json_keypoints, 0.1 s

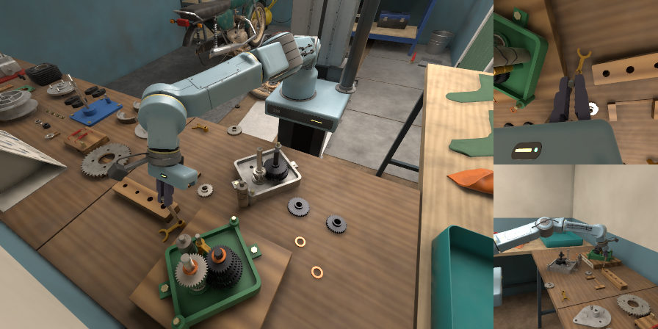R 839 -46 122, 44 6 -90, -2 -100 -8, 9. Base. Camera 1006 273 538, -60 -35 -72, -48 88 -3
{"arm": {"points": [786.1, -53.3, 229.7, 839.3, -32.0, 123.3, 838.7, -60.4, 121.2]}, "base": [0.0, 0.0, 0.000]}

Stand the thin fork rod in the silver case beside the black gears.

{"arm": {"points": [778.8, -51.3, 239.7, 831.3, -32.3, 133.0, 831.6, -52.5, 131.5]}, "base": [-0.1, 0.0, 0.000]}
